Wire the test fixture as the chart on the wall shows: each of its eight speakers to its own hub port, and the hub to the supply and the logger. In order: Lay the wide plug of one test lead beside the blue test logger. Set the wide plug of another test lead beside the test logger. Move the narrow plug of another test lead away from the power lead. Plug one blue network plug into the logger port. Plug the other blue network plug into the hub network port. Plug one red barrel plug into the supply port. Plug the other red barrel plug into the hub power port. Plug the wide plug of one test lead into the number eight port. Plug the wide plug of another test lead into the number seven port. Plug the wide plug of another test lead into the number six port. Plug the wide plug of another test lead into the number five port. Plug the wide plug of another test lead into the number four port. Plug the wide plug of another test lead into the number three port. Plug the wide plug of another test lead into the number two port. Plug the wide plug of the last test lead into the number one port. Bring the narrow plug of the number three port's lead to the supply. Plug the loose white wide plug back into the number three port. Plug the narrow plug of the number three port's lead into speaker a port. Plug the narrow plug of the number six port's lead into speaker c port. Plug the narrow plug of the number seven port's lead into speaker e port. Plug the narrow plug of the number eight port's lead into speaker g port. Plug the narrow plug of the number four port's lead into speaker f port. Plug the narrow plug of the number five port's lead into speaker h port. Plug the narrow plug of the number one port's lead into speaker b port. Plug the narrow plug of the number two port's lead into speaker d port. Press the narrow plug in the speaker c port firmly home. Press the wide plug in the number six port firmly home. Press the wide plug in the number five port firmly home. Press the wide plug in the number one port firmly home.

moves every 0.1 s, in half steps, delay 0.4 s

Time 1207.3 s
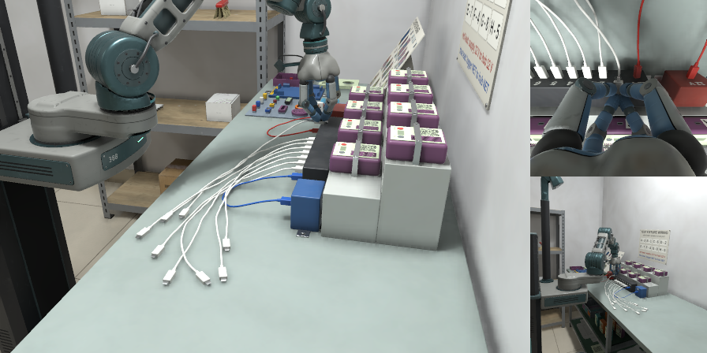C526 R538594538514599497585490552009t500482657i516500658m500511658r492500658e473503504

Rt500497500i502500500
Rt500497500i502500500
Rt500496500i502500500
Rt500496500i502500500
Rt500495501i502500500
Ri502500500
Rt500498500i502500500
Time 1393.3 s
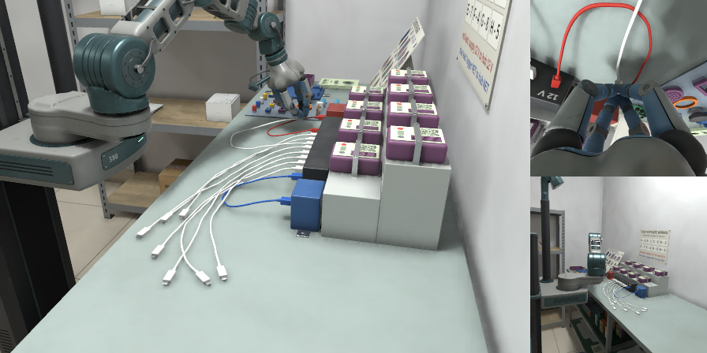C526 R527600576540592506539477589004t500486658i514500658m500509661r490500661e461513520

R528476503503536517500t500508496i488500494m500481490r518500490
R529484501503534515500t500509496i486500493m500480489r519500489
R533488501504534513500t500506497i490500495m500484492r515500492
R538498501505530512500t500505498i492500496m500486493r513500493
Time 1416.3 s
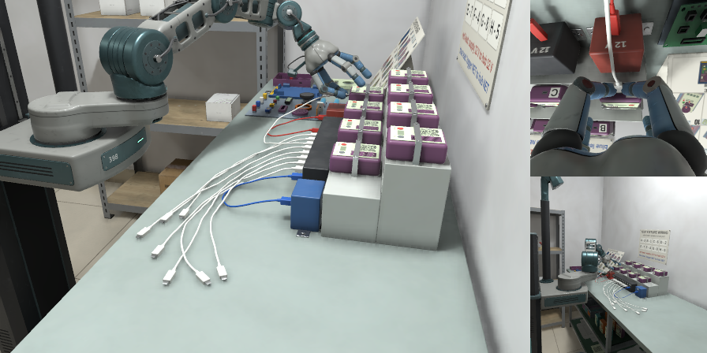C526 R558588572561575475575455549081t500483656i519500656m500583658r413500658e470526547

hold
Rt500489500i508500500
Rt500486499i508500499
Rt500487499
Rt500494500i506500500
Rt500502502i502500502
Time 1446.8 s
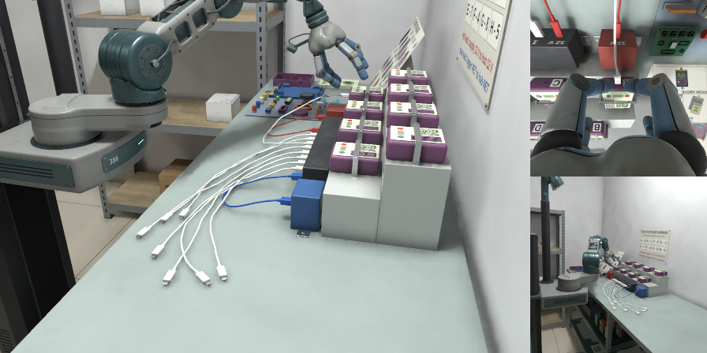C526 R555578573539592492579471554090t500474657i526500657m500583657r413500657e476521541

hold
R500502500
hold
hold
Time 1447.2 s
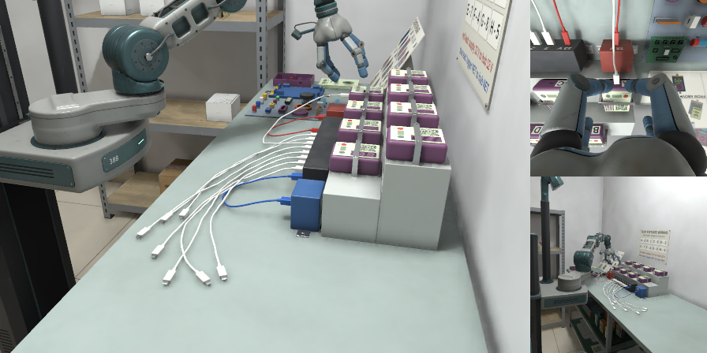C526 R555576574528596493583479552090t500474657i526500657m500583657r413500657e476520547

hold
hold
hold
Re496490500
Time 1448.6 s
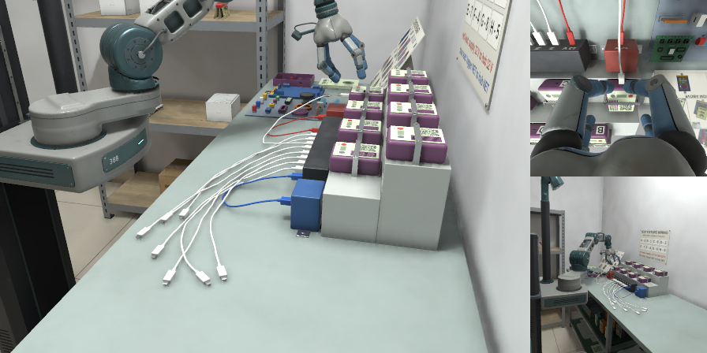C526 R553576570529595492583479551075t500478657i523500657m500572657r424500657e470508544

R454502396498518499500m500488500r512500500
R454502396498520499500m500488500r512500500
R454502396498520499500m500488500r512500500
R456502397497520501500m500488500r512500500
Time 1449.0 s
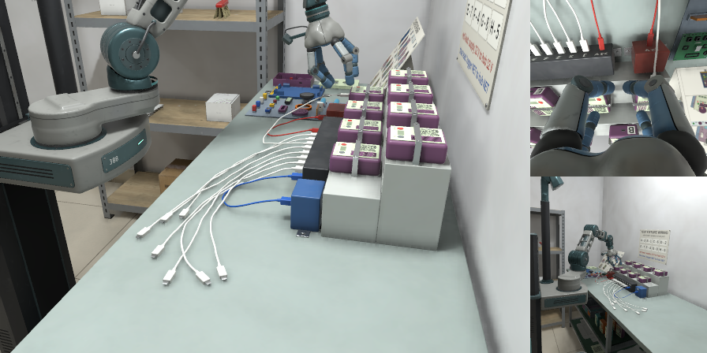C526 R545576550530595490587477543061t500478657i523500657m500558658r438500658e459495532

R455502399497518501500m500488500r512500500
R455502399498518499500m500488500r513500500
R456500397498520499500m500488500r512500500e462486474
R456500397498520499500m500488500r513500500
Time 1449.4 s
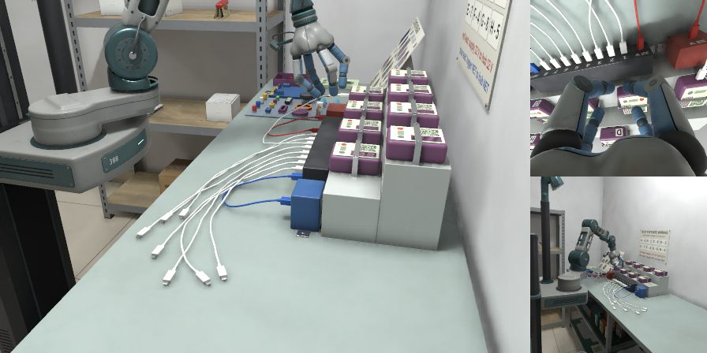C526 R535577528530594485592476530047t500478657i522500657m500544658r453500658e450488523

R455502399498518499500m500494500r512500500
R456502397498518499500m500495499r506500499
R456500397497520501500i499500500m500498499r501500499
R457500399496520500500i500500501m500498500r501500500
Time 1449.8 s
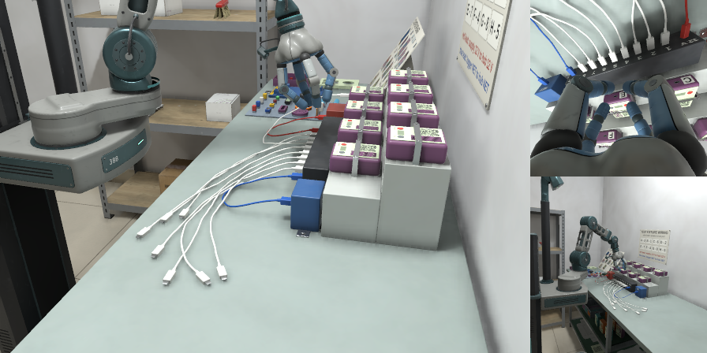C526 R526577506528594480595475517032t500478657i522500657m500529658r468500658e442485516

R455502399496520498500i500500501r502500500
R455502399498520499500i501500500
R455502399498520499500i500500499e494498486
R458502398498518499500e498500486
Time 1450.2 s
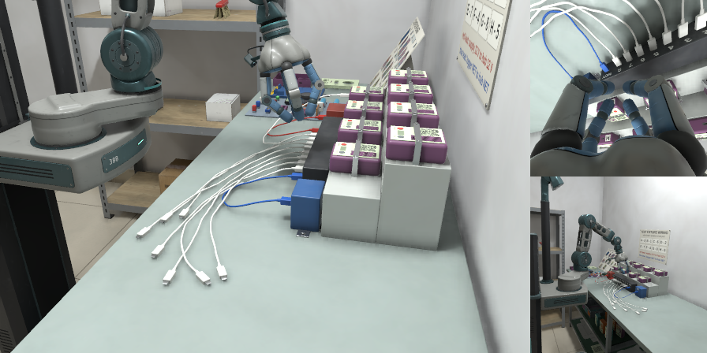C526 R517577486526593476596474506027t500478657i522500657m500524657r475500657e437483511

R457500399496518498500
R456500397496520500500
R456502397497520501500
R455502399498518499500
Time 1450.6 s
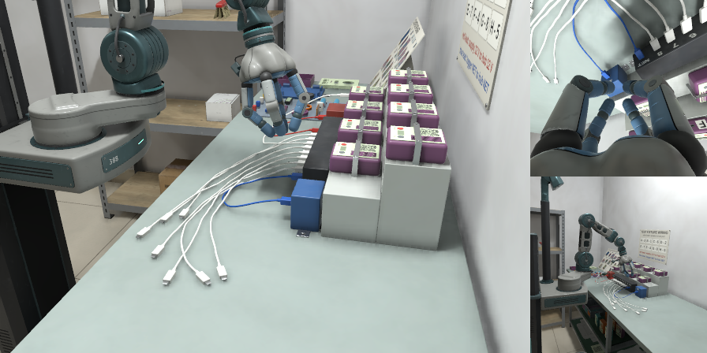C526 R508578464524593471596473492026t500478657i523500658m500523658r477500657e434483507

R456502397496518498500
R458506402496520498500
R461512406498518499500
R466534417498516499500
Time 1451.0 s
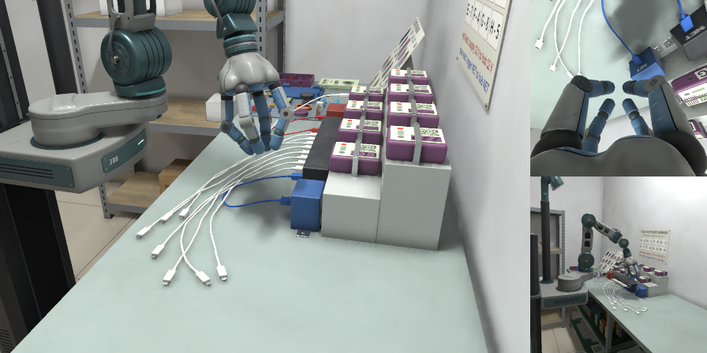C526 R498578443520592466594472480026t500478657i522500657m500523658r477500657e435483501

R470558431496514498500
R475578447496512500500
R482586457497512501500
R487574469498510499500
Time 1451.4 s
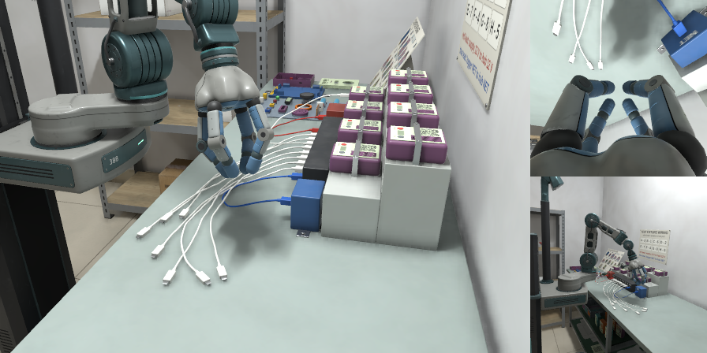C526 R489579421516591463590471468026t500478657i522500657m500523658r477500657e438483492

R490552479498506499500
R494526490
hold
R502502501
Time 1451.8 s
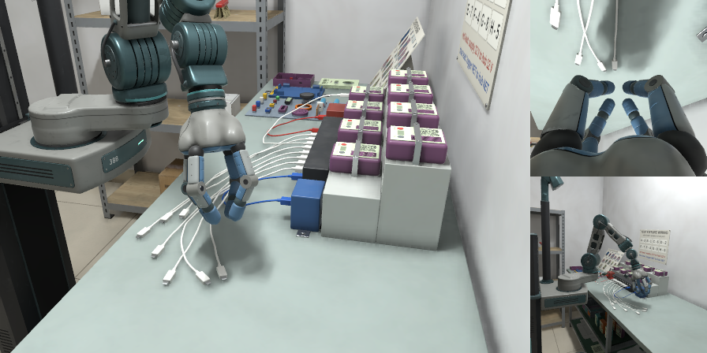C526 R483597407512591460586471459026t500478657i522500657m500523658r477500657e448486474

hold
hold
R500504500499500502500
R502510501500500504500
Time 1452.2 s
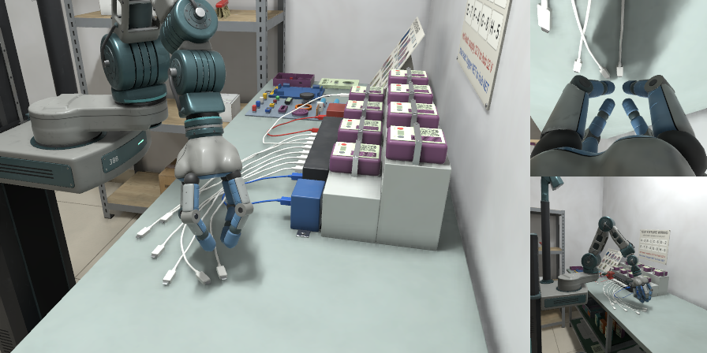C526 R482602405511590459585470457026t500478657i522500657m500523658r477500657e450488471

R504520500499500506500
R505532498497498510500
R504536497497498510500
R503534499
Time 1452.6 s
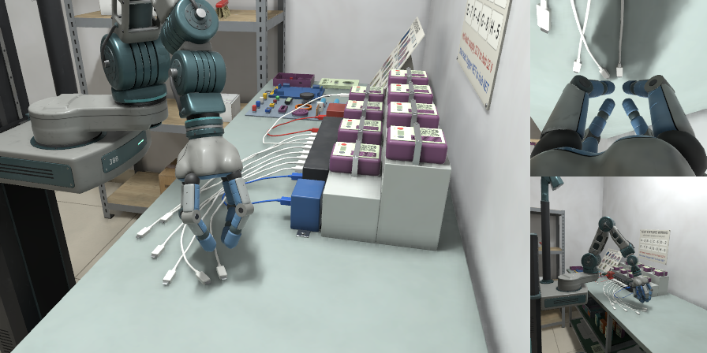C526 R482602405511590459586471458026t500478657i522500657m500523658r477500657e451488471

R502526501499500502500
R502520501499500502500
R500512500
R500506500
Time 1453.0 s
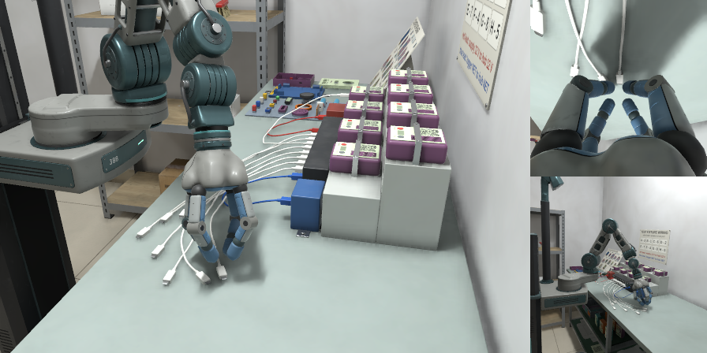C526 R483608405506590458588475459026t500478657i522500657m500523658r477500657e455491467

R498502499
hold
hold
R500500500t500502500i499500500m500497500r501500500
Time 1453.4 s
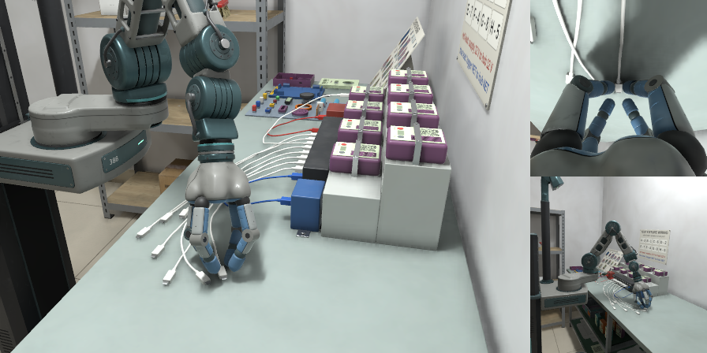C526 R483613405504590457588476459026t500478657i522500657m500523658r477500657e459493465

Rt500504501i496500501m500495500r504500501
Rm500495500
Rt500505500i495500500m500495500r505500500
Rt500506500i494500500m500495500r506500500
Rt500506500i494500500m500495500r506500500
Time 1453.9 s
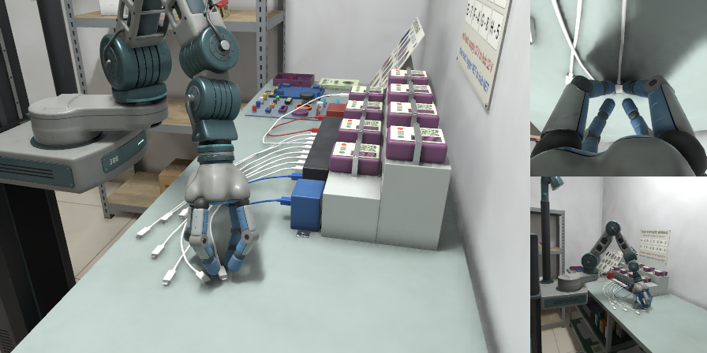C526 R483613405505590457588476459023t500479657i522500657m500521658r478500657e459493465

Rt500506500i494500500m500495500r506500500
Rt500501499i494500499m500494499r506500499
Ri498500499m500494500r506500500
Rm500494500r506500500
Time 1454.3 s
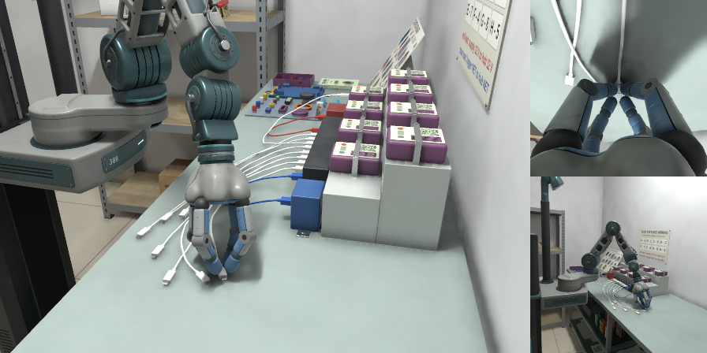C526 R483613405505590457588476459011t500486658i516500658m500515658r484500658e459493465

Rt500504498i495500498m500498498r503500498
Rt500507497i491500496m500493495r507500495
Rt500510495i486500493m500489492r512500492
Rt500511495i485500492m500487492r513500492
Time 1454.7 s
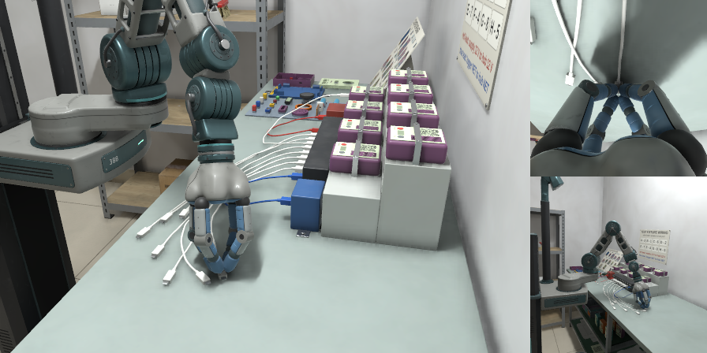C526 R483613405505590457588476459007t500485658i514500658m500511659r489500659e459493465

Rm500488493
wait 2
R500502500499500502500t500510495m500489494r511500494
R500502500498500504500t500505496i492500495m500496496r504500496
R500502500499500506500t500497498i502500498m500507499r493500499
R500500500499500506500t500493499i508500499m500512500r488500500
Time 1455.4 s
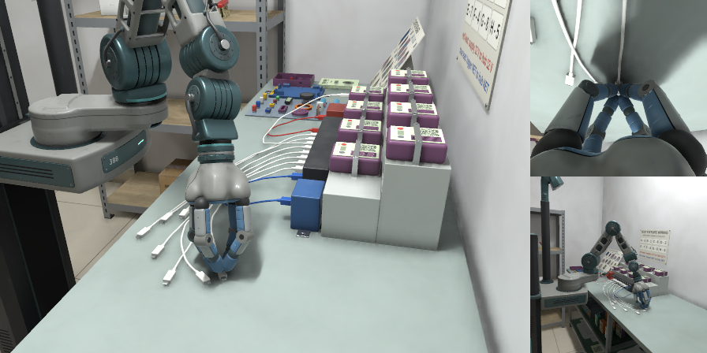C526 R483613405505590457588476459005t500486658i514500658m500510657r490500657e459493465

Rt500492500i509500500m500511501
Rr493500501
Rt500498501m500503501
Ri501500500
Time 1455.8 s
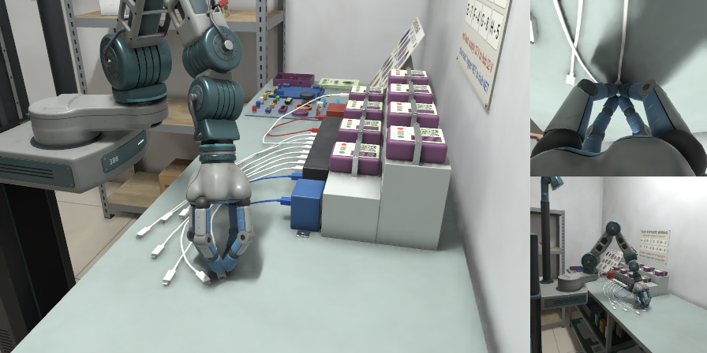C526 R483613405502590457589479459010t500484657i514500657m500513656r487500656e460494465

Rt500505500i496500500m500496500r504500500
Rt500506500
Rt500506500i496500500m500495500r505500500
Rt500505500i496500500m500496500r505500500
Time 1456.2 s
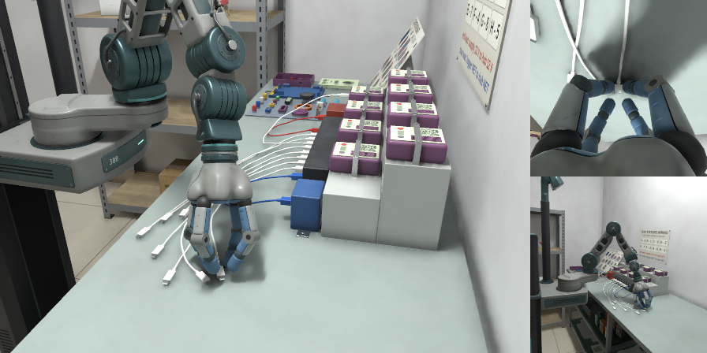C526 R483613405501590457589479459026t500477658i523500657m500522657r478500657e460494465

Rt500506499i496500500m500496500r505500500
Rt500506500i496500500m500495500r505500500
Rt500501500i496500500m500495500r505500500
Ri501500500m500495500r505500500
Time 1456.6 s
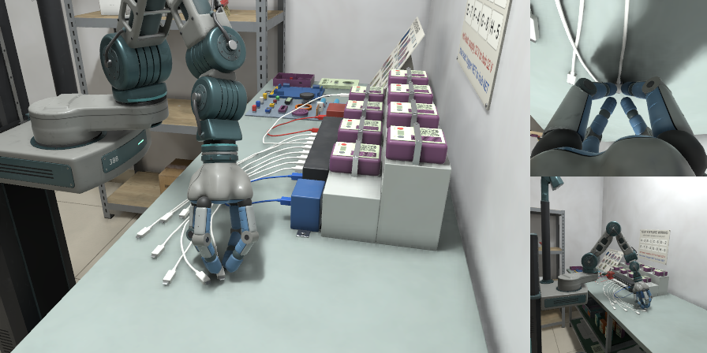C526 R483613405501590456589479459014t500484658i518500657m500517657r483500657e460494465

Rm500495500r505500500
Ri501500500m500495500r506500500
Rt500501499i499500500r504500499
Rt500505498i494500498m500494496r507500496
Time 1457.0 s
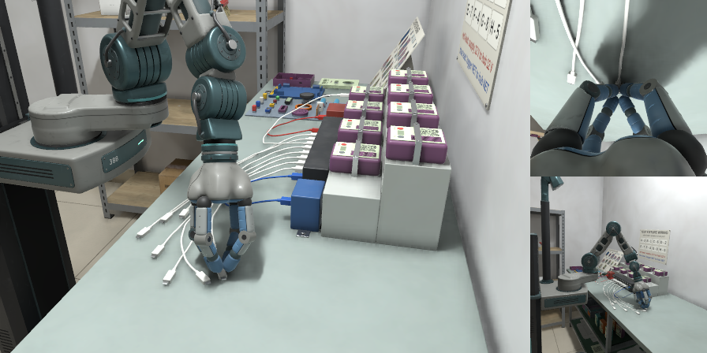C526 R483613405501590456589479459007t500487658i516500658m500513658r488500658e460494465

Rt500508496i490500495m500489493r512500493
Rt500510495i487500493m500486491r514500491
hold
Rm500487493
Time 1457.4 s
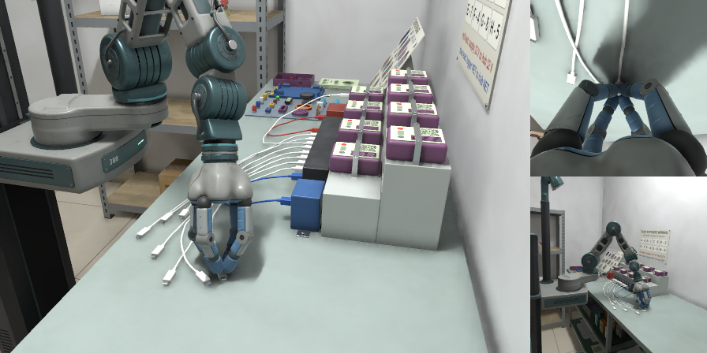C526 R483613405501590457589479459006t500486658i516500657m500511659r489500659e460494465

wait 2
R501498498
R501494498
R500484500
R499472502
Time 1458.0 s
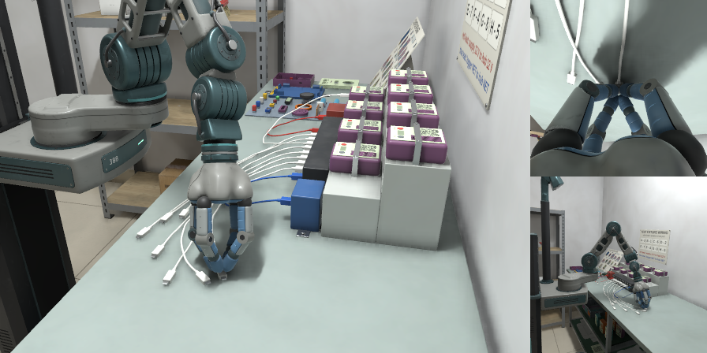C526 R483613405501590457589479459004t500487658i516500657m500509657r490500658e460494465

R500460513500498500500
R500452527501494498500
R498452548502492496500
R497454563503490495500
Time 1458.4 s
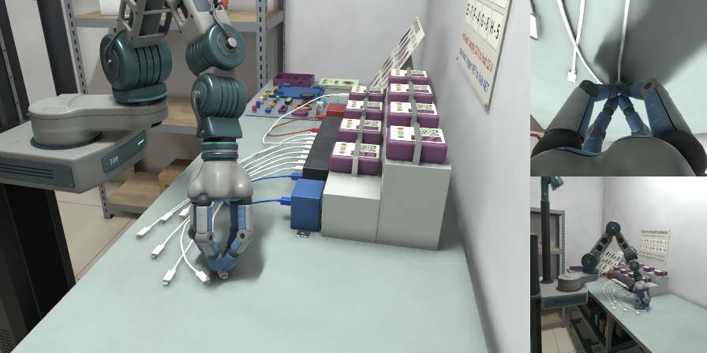C526 R483610405501590457589479459003t500487657i516500658m500509657r490500658e458492467

R496458574501488494500
R496460579503486495500e450484589
R497460581503486495500e451490596
R498458582503486495500e447492594
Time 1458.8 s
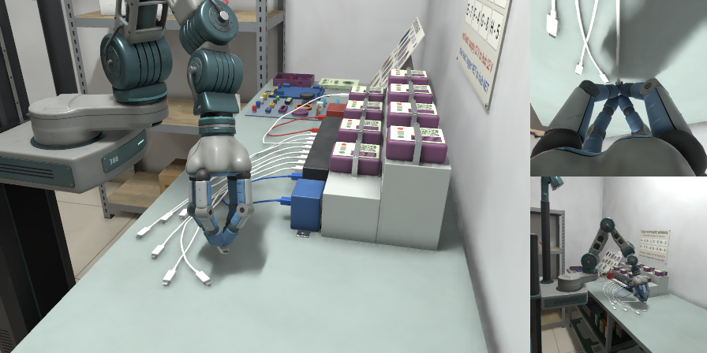C526 R483602411504590457590478462003t500488657i516500658m500509657r490500658e452488475

R497458580503486495500e446494589
R497460580505486496500e445496582
R500464583505486496500e447496574
R503470582504484497500e449498564
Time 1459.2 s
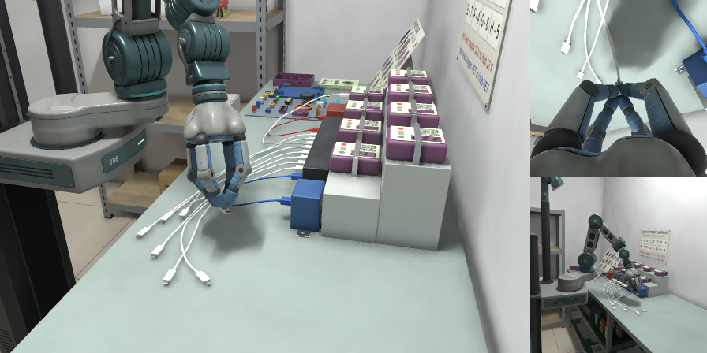C526 R483592430514590459592473472003t500488657i516500658m500509657r490500658e438484499

R509480583503480499500
R515490584504480502500
R521496587504478502500
R520498589504476502500
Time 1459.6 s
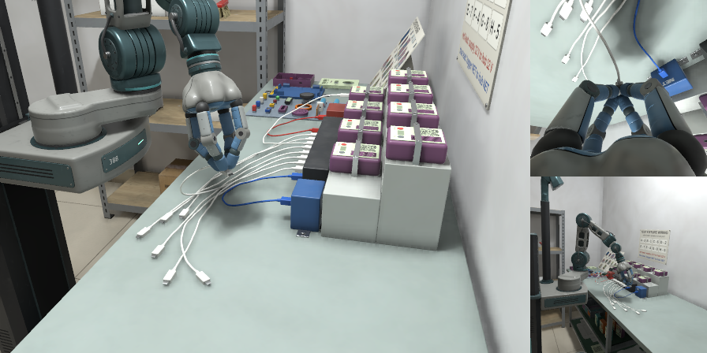C526 R483584445520591463594471480003t500488657i516500658m500509657r490500658e429483512

R520498589504476502500
R520498589503478504500
R520498589503478504500
R520498589504476502500
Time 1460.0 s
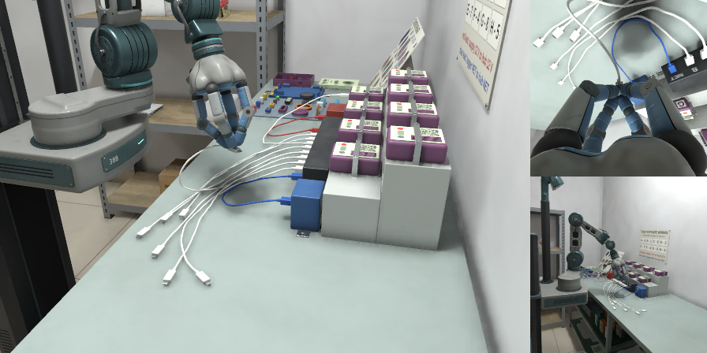C526 R486581466526591469596471496002t500488657i516500658m500509657r490500658e419483522

R521498587504476502500
R521498587503476504500e494502515
R520500589503476504500
R520498589504478502500
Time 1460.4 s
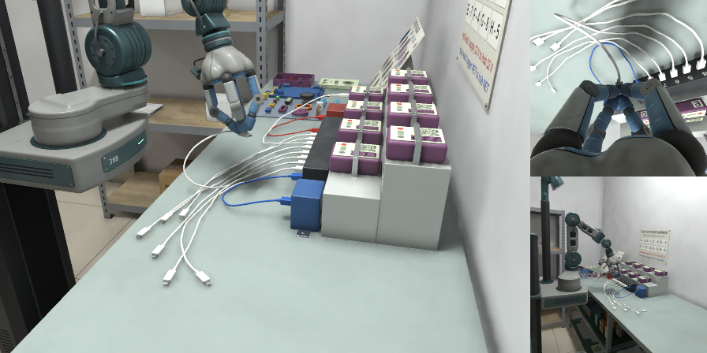C526 R490581486529592475596473512002t500488657i516500658m500509657r490500658e414483525

R530492583504480502500
R539488578503480504500
R553482572504484506500
R571478563504486509500t500506497i490500495m500491495r510500495
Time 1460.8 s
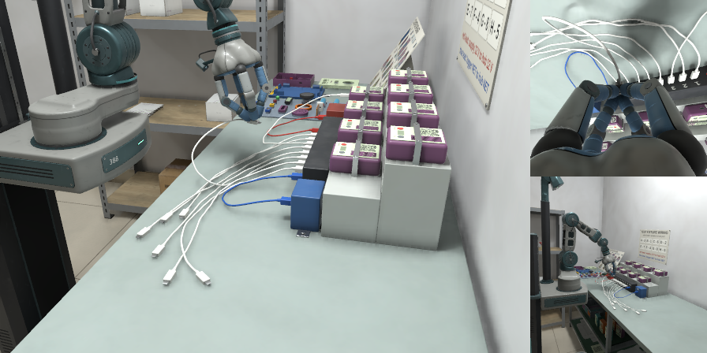C526 R495581505531593482593475528002t500488657i516500658m500509657r490500658e414483527

R583482558505486512500t500505498i491500496m500492496r508500496
R588492556506486514500t500506497i490500495m500491495r510500495
R586510555506486514500t500507497i489500495m500490495r511500494
R582530551506486514500t500508496i487500494m500488494r513500493
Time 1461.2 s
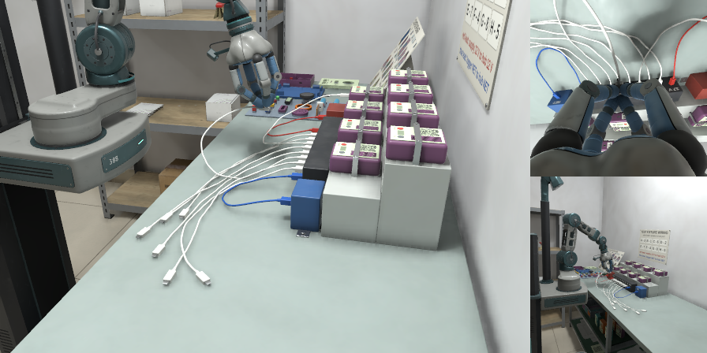C526 R502578520530595487590477538002t500488657i516500658m500509657r490500658e419484528

R573548542505488512500i486500493m500487493r514500492
R565558531505492507500
R554556518503494504500
R542548506
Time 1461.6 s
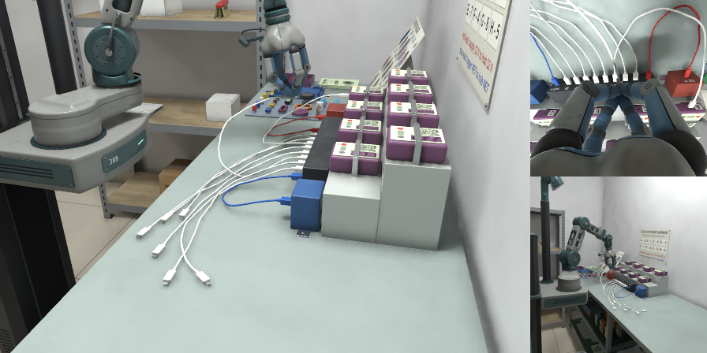C526 R522577534519598493587486547002t500488657i516500658m500510658r490500658e445490530

R528538498503498499500
R516528495
R506518496t500507497i488500494m500489494r512500494
R503512499t500504498i492500496m500493496r508500496
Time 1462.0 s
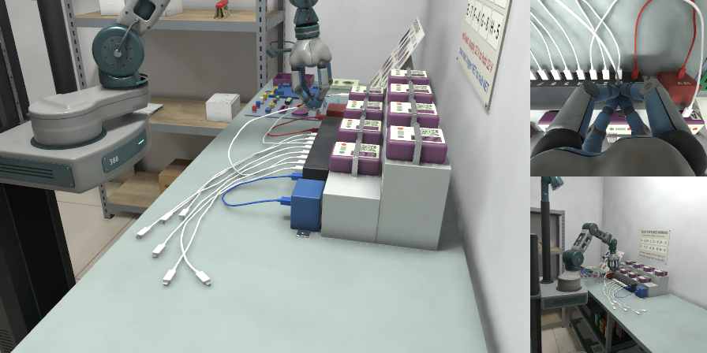C526 R535589540513599496585491552002t500488657i516500658m500509657r490500658e461499531

R501508498i493500497m500494497r507500497
R499506497
Ri492500496m500493496r508500496
Rt500505498i491500496m500492496r510500495
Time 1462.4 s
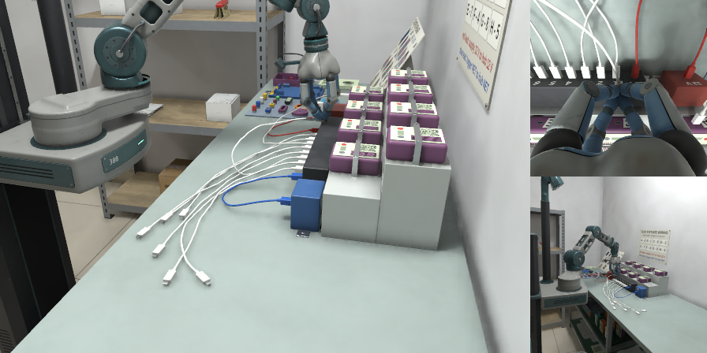C526 R538594539513599497585490552002t500489657i516500658m500509657r490500658e464501530

Rt500506497i489500495m500490495r511500494
Rt500507496i488500494m500489494r512500493
Rt500508496i487500494m500488494r513500493
Rt500497500i502500500
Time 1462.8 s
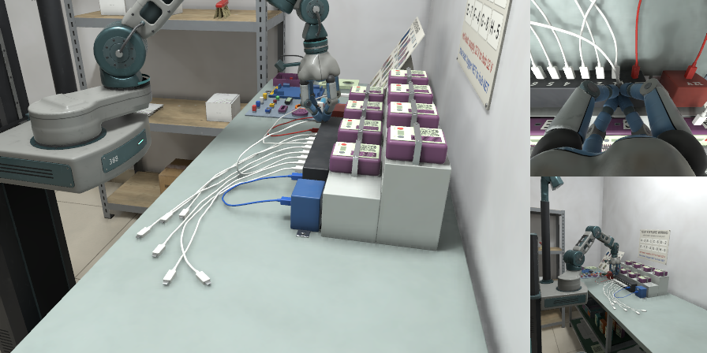C526 R538595539514599497585490552003t500488657i516500658m500510657r490500658e464501530

hold
hold
R498506499t500497500i502500500r513500493
Rt500497500i502500500
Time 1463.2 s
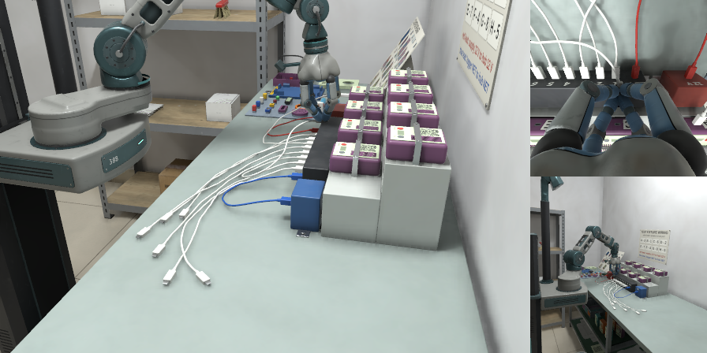C526 R538595539514599497585490552002t500488657i516500658m500510657r490500658e464501530

Rt500497500i502500500
Rt500497500i502500500
Rt500497500i502500500
Rt500497500i502500500
Rt500497500i502500500
Rt500496500i502500500
